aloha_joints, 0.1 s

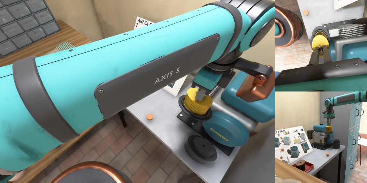R joints 21 1 94 0 84 76, 635 -217 1000, 0 0 -100, 99 -11 0, 14. Camera 336 -225 1363, 44 40 -80, 59 -81 -8
[0.361, 0.025, 1.641, 0.000, 1.473, 1.318, 0.13]

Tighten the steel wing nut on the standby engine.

[0.359, 0.025, 1.642, 0.000, 1.473, 1.397, 0.06]
